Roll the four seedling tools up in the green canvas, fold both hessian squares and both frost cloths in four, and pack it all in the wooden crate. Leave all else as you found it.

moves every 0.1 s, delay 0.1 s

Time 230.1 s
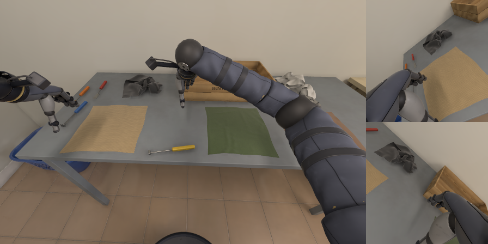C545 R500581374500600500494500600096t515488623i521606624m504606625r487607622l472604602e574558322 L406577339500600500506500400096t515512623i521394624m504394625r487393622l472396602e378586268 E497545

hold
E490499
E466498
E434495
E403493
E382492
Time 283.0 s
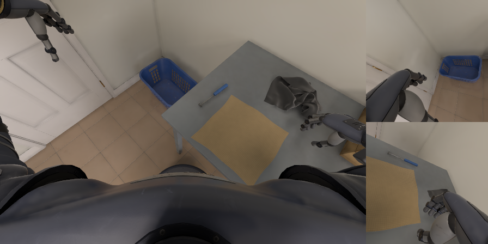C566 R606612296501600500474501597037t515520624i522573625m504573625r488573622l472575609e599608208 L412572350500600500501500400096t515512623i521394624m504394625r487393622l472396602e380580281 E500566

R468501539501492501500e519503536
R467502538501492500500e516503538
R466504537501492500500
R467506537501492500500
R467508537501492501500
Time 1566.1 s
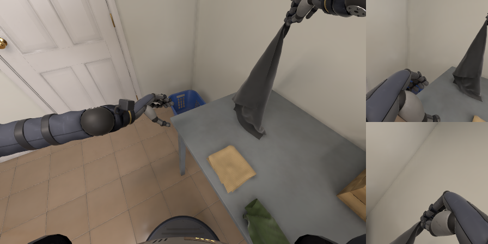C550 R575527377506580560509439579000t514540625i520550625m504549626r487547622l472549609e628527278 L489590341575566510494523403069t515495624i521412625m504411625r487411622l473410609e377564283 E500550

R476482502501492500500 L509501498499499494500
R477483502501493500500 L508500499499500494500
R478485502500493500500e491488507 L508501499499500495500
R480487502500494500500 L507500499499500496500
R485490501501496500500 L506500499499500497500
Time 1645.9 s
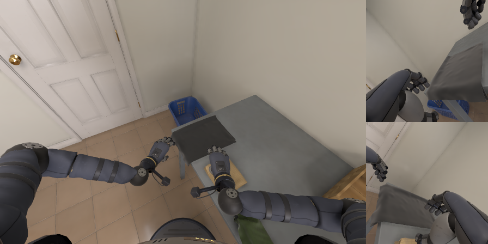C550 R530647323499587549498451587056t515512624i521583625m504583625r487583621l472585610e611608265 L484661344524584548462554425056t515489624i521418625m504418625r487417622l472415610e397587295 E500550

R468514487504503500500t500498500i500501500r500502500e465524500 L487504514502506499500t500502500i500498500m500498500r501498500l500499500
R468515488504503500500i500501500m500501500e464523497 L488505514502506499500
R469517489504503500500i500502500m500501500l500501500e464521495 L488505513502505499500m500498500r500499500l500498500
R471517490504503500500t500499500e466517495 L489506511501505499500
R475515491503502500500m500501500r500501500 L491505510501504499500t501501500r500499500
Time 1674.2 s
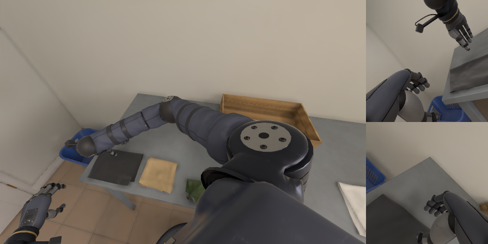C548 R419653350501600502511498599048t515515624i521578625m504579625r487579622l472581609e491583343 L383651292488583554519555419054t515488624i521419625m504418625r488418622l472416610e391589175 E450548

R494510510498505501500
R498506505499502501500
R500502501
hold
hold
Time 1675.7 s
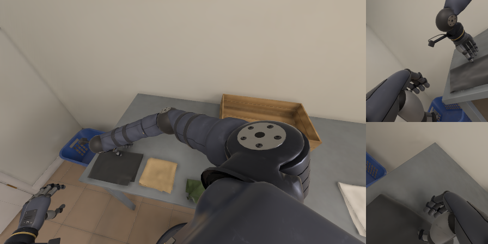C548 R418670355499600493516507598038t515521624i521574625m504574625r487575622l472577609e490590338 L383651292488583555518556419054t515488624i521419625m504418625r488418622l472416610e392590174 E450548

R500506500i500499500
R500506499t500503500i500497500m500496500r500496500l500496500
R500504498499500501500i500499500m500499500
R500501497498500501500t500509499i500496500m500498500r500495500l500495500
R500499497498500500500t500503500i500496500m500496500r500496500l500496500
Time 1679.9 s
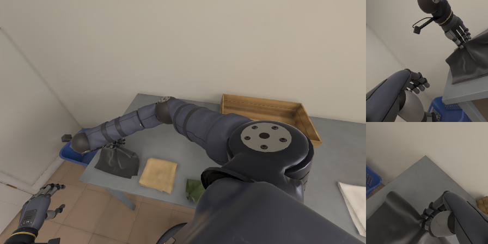C548 R418648350501600503516497599000t516539625i521554626m503552627r487547621l472549609e490581343 L383651292488583555518556419054t515488624i521419625m504418625r488418622l472416610e392590174 E450548

hold
hold
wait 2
R501494500
R502488500
R503482501501500500500
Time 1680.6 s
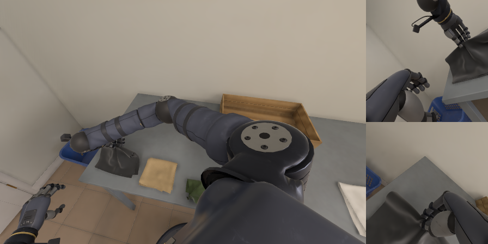C548 R418645350501600503516496599000t516539625i521554626m503552627r487547621l472549609e490581344 L383651292488583555518556419054t515488624i521419625m504418625r488418622l472416610e392590174 E450548

R504478502502500500500
R504477503502500499500e503487507
R505478504e503486507
R506478504501500500500
R506479505502500500500
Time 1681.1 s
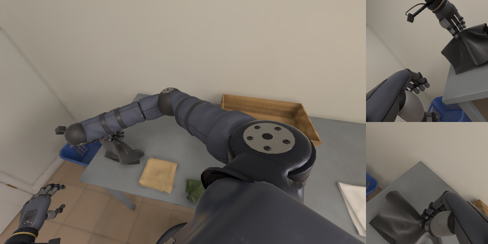C548 R421633352501600506516494598000t516539625i521554626m503552627r487547621l472549609e493575348 L383651292488583555518556419054t515488624i521419625m504418625r488418622l472416610e392590174 E450548

R507479507
R507480507501500499500
R507482508502500499500
R506484508
R506487506
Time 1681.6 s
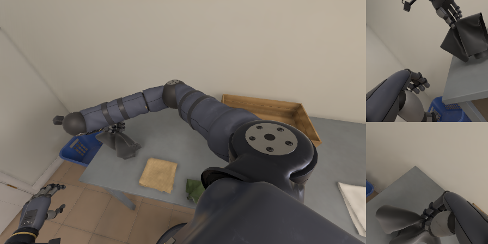C548 R424624356502600510516490598000t516539625i521554626m503552627r487547621l472549609e495571351 L383651292488583555518556419054t515488624i521419625m504418625r488418622l472416610e392590174 E450548

R505491504
R502496502501500500500
hold
R500500500
hold
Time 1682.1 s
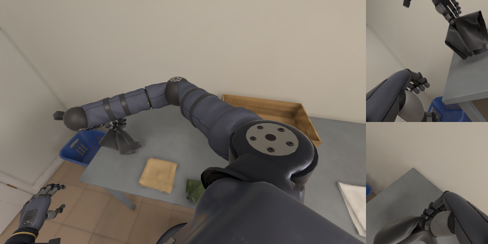C548 R426621357502599510516489598000t516539625i521554626m503552627r487547621l472549609e497569352 L383651292488583555518556419054t515488624i521419625m504418625r488418622l472416610e392590174 E450548

hold
hold
hold
hold
hold
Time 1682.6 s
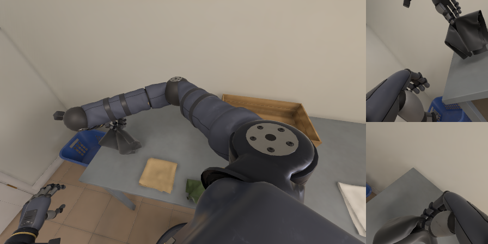C548 R426621357502599510516489598000t516539625i521554626m503552627r487547621l472549609e497569352 L383651292488583555518556419054t515488624i521419625m504418625r488418622l472416610e392590174 E450548

hold
hold
hold
hold
hold
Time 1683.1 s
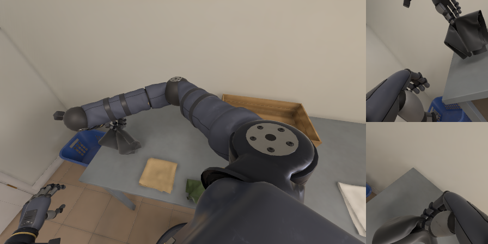C548 R426621357502599510516489598000t516539625i521554626m503552627r487547621l472549609e497569352 L383651292488583555518556419054t515488624i521419625m504418625r488418622l472416610e392590174 E450548

hold
hold
hold
hold
hold
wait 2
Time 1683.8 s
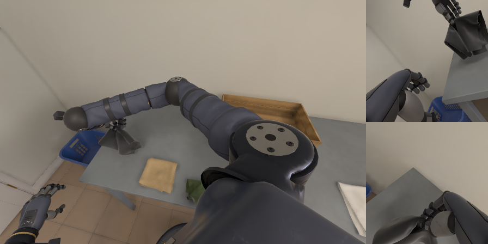C548 R426621357502599510516489598000t516539625i521554626m503552627r487547621l472549609e497569352 L383651292488583555518556419054t515488624i521419625m504418625r488418622l472416610e392590174 E450548

hold
hold
hold
hold
L503493505500497499500t500501500r500499500l501499500
L507486510500494496500i500499500m500499500
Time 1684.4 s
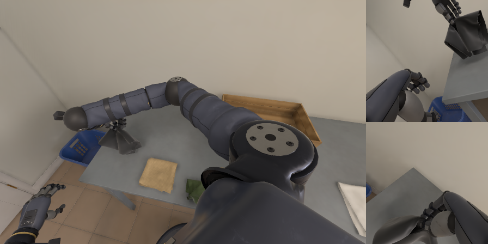C548 R426621358502599511516489598000t516539625i521554626m503552627r487547621l472549609e497569352 L383650293488583555520556420054t515488624i521419625m504418625r488418622l472416610e391589176 E450548

L511481514499492494500r500499500
L514479517499491492500t501501500m500499500r500499500l500499500
L514478519499491491500e489484522
L513478519500492491500t500501500i500499500m500499500r500499500e491486522
L512480519500494492500
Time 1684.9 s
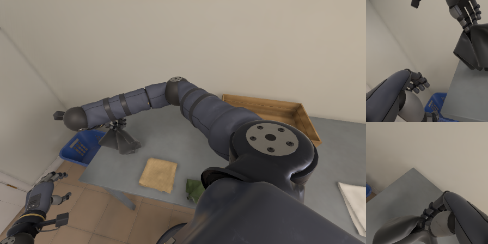C548 R426621357502599511516489598000t516539625i521554626m503552627r487547621l472549609e497569352 L390638302492585553541551424057t515489624i521418625m504417625r487417622l473414610e385580186 E450548

L511482519500495492500t500501500
L511483519501496491500
L511484519501498491500
L510485520502499491500
L508486520503499491500t500501500i500499500m500499500r500499500l500499500e499495517
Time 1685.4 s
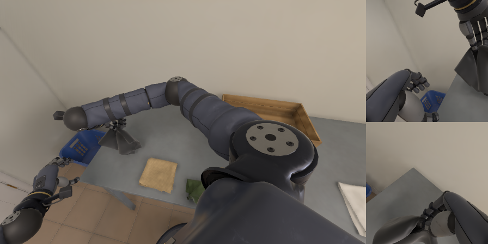C548 R426621357502599511516489598000t516539625i521554626m503552627r487547621l472549609e497569352 L396630312502585553553544428058t515490624i521417625m504417625r487416622l473414610e384578194 E450548

L508487520503499491500
L509488519503500490500
L508488520504500490500
L507488520504501490500
L507490520504501489500
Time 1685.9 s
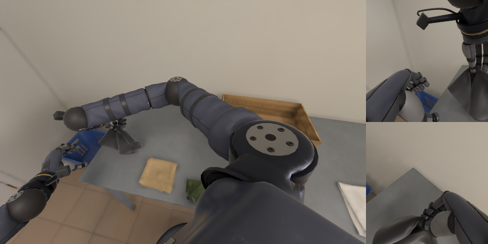C548 R426621357502599511516489598000t516539625i521554626m503552627r487547621l472549609e497569352 L401623325519579559562537431059t515490624i521416625m504416625r487416622l473413610e384577204 E450548

L507491520505501489500
L506494518505502490500
L505495516505503491500
L503497513504502493500
L502498509503501495500
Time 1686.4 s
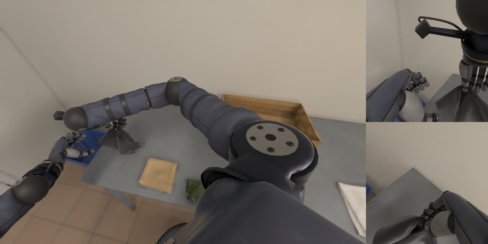C548 R426621357502599510516489598000t516539625i521554626m503552627r487547621l472549609e497569352 L405619335535568564565531431059t515490624i521416625m504416625r487416622l473413610e386580210 E450548

L501498504
hold
hold
hold
L502503503
L504506506t500498500i500501500r500501500l500501500e502502508
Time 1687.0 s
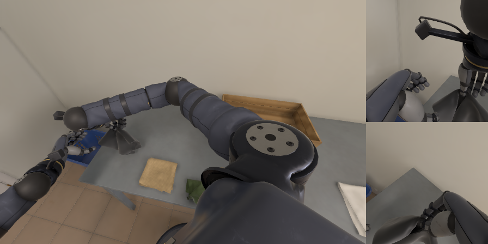C548 R426621357502599510516489598000t516539625i521554626m503552627r487547621l472549609e497569352 L405619336536567565566531431059t515490624i521416625m504416625r487416622l473413610e387581211 E450548

Re500497501 L506509509t500499500m500501500l500500499
L507510511m500500501r500502500l500502500
L508510512t500494500i500503500m500502500
L508511511t500498500m500503500r500502500l500503500
L507511511t500493500i500504500
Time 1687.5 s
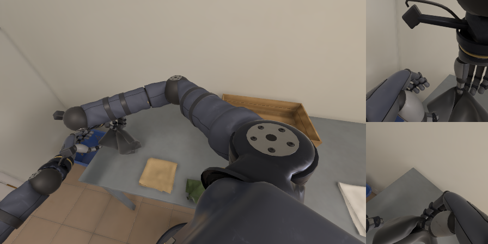C548 R426620357502599510516489598000t516539625i521554626m503552627r487547621l472549609e497568352 L409624342536567565566531431054t515487624i521418625m504417625r487418622l473415610e391585217 E450548

L506510510t500499500m500503500r500503500
L505508509t500496500i500502500m500501500l500501500
L505508507t500490499i499506500m500503500r500503500l500503500
L505507506t500498500i500501500m500501500
L504506506t500491499i500506500m500504500
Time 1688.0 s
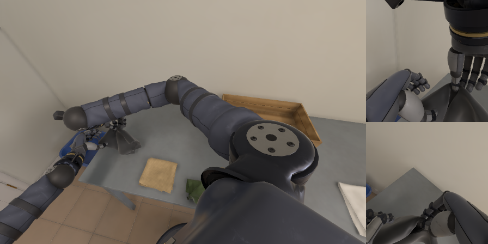C548 R426620357502599510516489598000t516539625i521554626m503552627r487547621l472549609e497568352 L412629347536567565566531431041t515478624i521424625m504421625r488421622l473419609e395589222 E450548

L502504504t500505500i500498500m500502500
Li500498500m500501500
Lt500507501
Lt500500501i500502500m500503500r500504500l500504500
Lt500494500i500503500m500502500
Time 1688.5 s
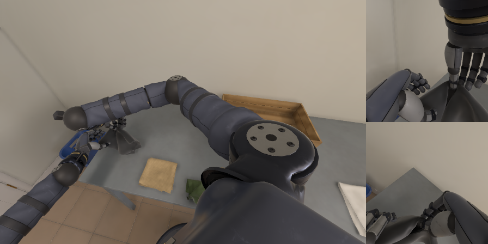C548 R426620357502599510516489598000t516539625i521554626m503552627r487547621l472549609e497568352 L413630348536567565566531431044t515482624i521423625m504423625r488422622l473420609e396590223 E450548

Lt500497500m500502500
Lt500492499i500504500m500502500
Lt500498500m500504500r500504500l500503500
Lt500496500m500501500
Lt500499500i500503500m500503500r500503500l500503500
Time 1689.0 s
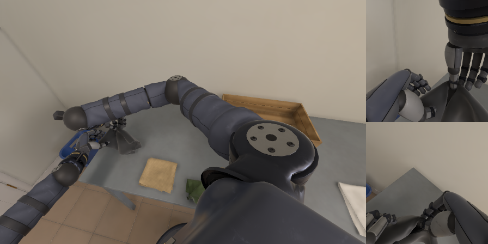C548 R426620357502599510516489598000t516539625i521554626m503552627r487547621l472549609e497568352 L413630348536567565566531431033t515475624i521428625m504427625r488427622l472425609e396590223 E450548

Lt500498500i500502500m500501500r500504500l500504500
Lt501490498i500506499m500504499
Lt500499500i500501500m500501500r500505500l500505500
Lt500492498i500505499m500503499r500504500l500505500
Lt501486496i500508498m500505499r500504500
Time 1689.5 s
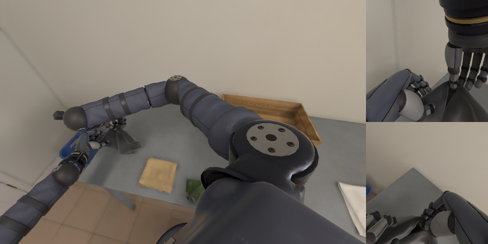C548 R426620357502599510516489598000t516539625i521554626m503552627r487547621l472549609e497568352 L413630348536567565566531431023t516470624i521433625m504431625r488434622l472432609e396590223 E450548

Lt501482494i500510497m500506498
Lt501487495i500508498m500505499r500502500l500502500
Lt501492498i500505499m500504500r500503500l500503500
Li499506499
Lt501493497i499507498m500503499r500503500l500503500
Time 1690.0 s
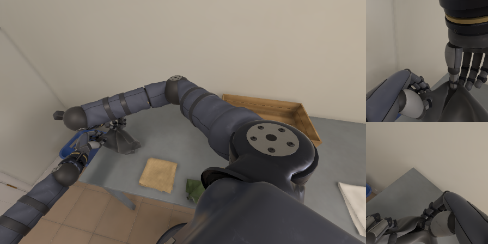C548 R426620357502599510516489598000t516539625i521554626m503552627r487547621l472549609e497568352 L413630348536567565566531431002t517456620i521440624m504438624r488438622l472436609e396590223 E450548

Lt501491497i499509498m500504499r500503500l500503500
Ll500503500
Lm500504499
Lt501489496i500510497m501504499r500502499l500502500
Lt501489495m501505499
Lt501488495i500511496r500502500l500502500
Lr500502500
hold
Li499512496m500505498
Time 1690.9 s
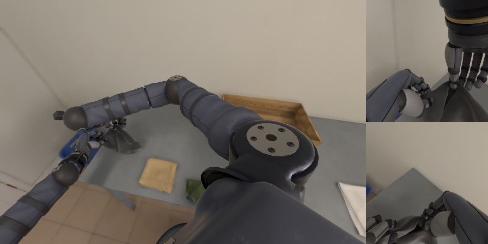C548 R426620357502599510516489598000t516539625i521554626m503552627r487547621l472549609e497568352 L413630348536567565566531431001t517456621i521441625m505441624r488444622l472443609e396590223 E450548

Lr500501500
Ll500501500
Lt501487495r500501500
hold
hold
Lt501486494m500505498r500501500
hold
Li500513496
hold
Lm500506498l501501500
Lr500501500
Lt501485494
Li499513495l500501500
Lr500501500
Lm500506498
Li500514495
Lt501484493
Lm501507497r500501500l500501500
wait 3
R500499500499496501500 L500498500499501500500
R501499500498492503500 L499497499499502501500
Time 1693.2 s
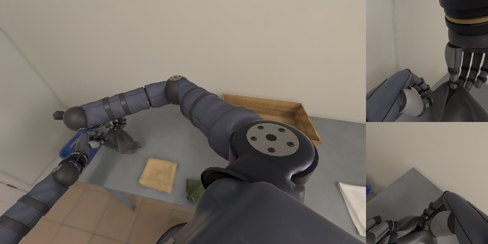C548 R426620357502599510516489598000t516539625i521554626m503552627r487547621l472549609e497568352 L413630348536567565566531431000t517457622i521441626m504442625r487447622l473446609e396590223 E450548

R502500501498488505500 L498496499499502502500
R502500500498485506500 L498495499499502502500
R502500500498484506500 L499494499498502502500
R501500500498484506500 L498495498498503502500
R501500501497484506500 L497495498498503502500
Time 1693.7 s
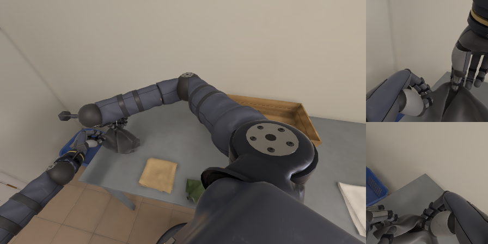C548 R426620358490599505490494599000t516539625i521554626m503552627r487547621l472549609e510568358 L412628347537570561562531428000t517457622i521441626m504442625r487447622l473446609e392584224 E450548

R501499501497484506500e528496508 L497495499498503502500
R501500500497484507500 L498494499498503502500
R501500500498484507500 L498495499499502502500
R502499501498486506500 L499495499499502502500
R501499501498488505500 L499495498498502502500
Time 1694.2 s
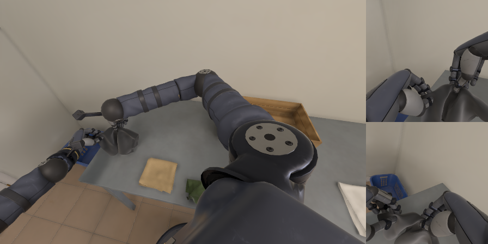C548 R426620357478597496461495592000t516539625i521554626m503552627r487547621l472549609e525567361 L411626347537573557557531424000t517457622i521441626m504442625r487447622l473446609e390577225 E450548

R501500500498490504500 L498497499499502501500
R501500500499492503500 L499498500499502501500
L500499499
R500500500
hold
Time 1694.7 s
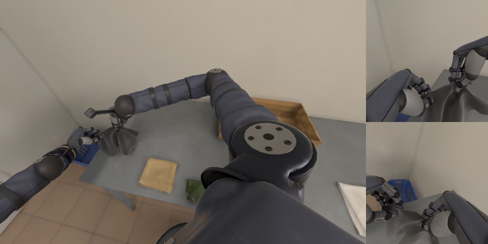C548 R426620358474596491449495586000t517539625i521554626m503552627r487547621l472549609e530567361 L410624346537575555554531421000t517457622i521441626m504442625r487447622l473446609e389573226 E450548

hold
hold
hold
hold
hold
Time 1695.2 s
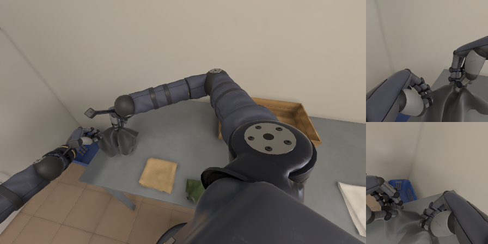C548 R426620358474596491449495586000t517539625i521554626m503552627r487547621l472549609e530567361 L410624346537575555554531422000t517457622i521441626m504442625r487447622l473446609e389573226 E450548

hold
hold
hold
hold
hold
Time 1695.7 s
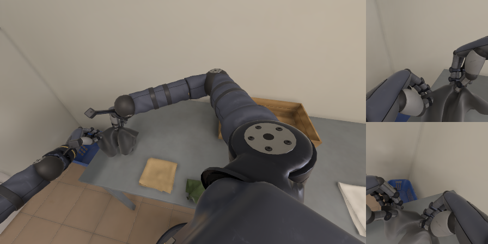C548 R426620358474596491449495586000t517539625i521554626m503552627r487547621l472549609e530567361 L410624346537575555554531422000t517457622i521441626m504442625r487447622l473446609e389573226 E450548

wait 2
Rt500520492i499487495m501492496
Rt500516494i499489496m501493497
Rt500513496i499491497m501494498
Rt499511496i499492497m501495497
Rt499510497i500493498m500495498
Rt499509498m500496498
Rt499508498i500494498
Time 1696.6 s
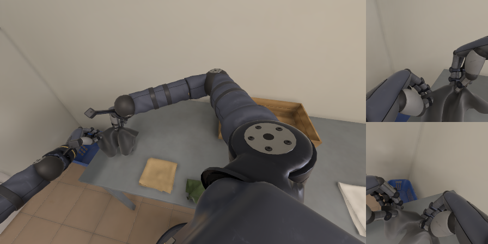C548 R426620358474596491449495586000t516538625i521554627m503551627r487547621l472549609e530567361 L410624346537575555554531422000t517457622i521441626m504442625r487447622l473446609e389573226 E450548

R501500501
R503500502500499500500
R504500503500499499500t499508498
R505500503501499499500t499507498
R505500504501499499500
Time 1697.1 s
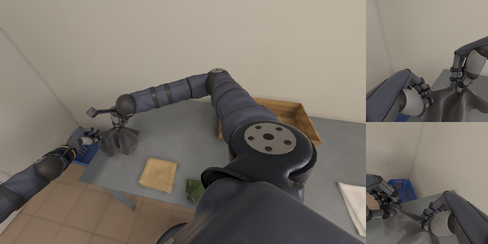C548 R427620359475596490448495585000t516538626i521554626m503551627r487547621l472549609e531567361 L410624346537575555554531421000t517457622i521441626m504442625r487447622l473446609e389573226 E450548

R507500505501499499500
R508500506501499499500e507494501
R510500507502498499500
R511500508502498498500
R511500508502499498500
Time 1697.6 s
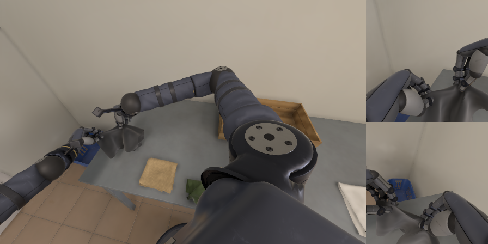C548 R431621361476597492445494583000t519537626i522554626m504550626r487547621l472549609e534565362 L411624347538575555553531421000t518457622i522441626m504443625r487447622l473446609e389573226 E450548

R511500508501499498500 Lr500501499
R509500507501499498500
R507500506501499499500
R505500504
hold
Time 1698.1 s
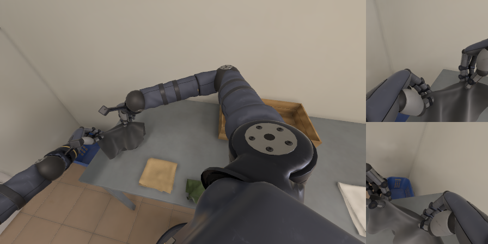C548 R434621364479597493443493582000t519536626i521553626m504550626r487547621l472549609e538564362 L411624347538575555553531421000t519457623i521441626m504443625r487448621l473446609e389573226 E450548

hold
hold
hold
hold
hold
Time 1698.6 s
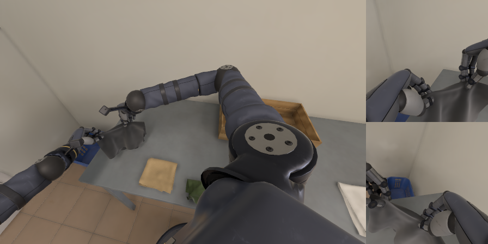C548 R434621364479597493443493582000t519536626i521553626m504550626r487547621l472549609e538564362 L411624347538575555553531421000t519457623i521441626m504443625r487448621l473446609e389573226 E450548

hold
hold
hold
hold
hold
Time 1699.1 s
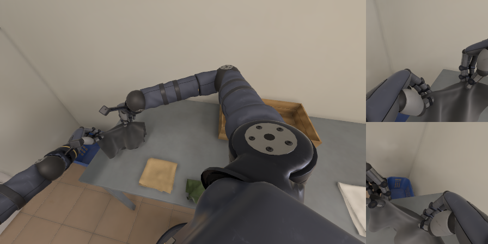C548 R434621364479597493443493582000t519536626i521553626m504550626r487547621l472549609e538564362 L411624347538575555553531421000t519457623i521441626m504443625r487448621l473446609e389573226 E450548

hold
hold
hold
hold
hold
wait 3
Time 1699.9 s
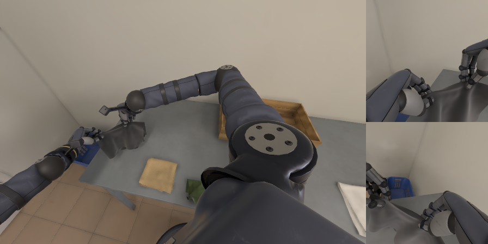C548 R434621364479597493443493582000t519536626i521553626m504550626r487547621l472549609e538564362 L411624347538575555553531421000t519457623i521441626m504443625r487448621l473446609e389573226 E450548

hold
hold
R504500503
R505500505501500499500
R507501506502500498500
R508501506502500498500
